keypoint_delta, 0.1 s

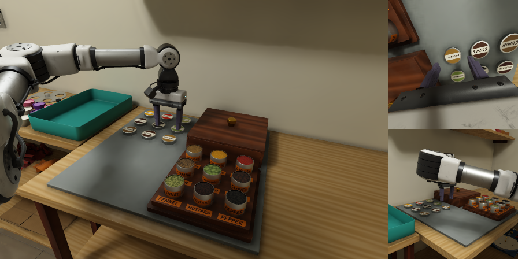R -72 361 696, 0 100 0, -95 0 32, 66. Base. Camera 1302, 2 48 88, 100 -5 0

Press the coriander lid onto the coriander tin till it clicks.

R502532502501499499501501499 B500500500
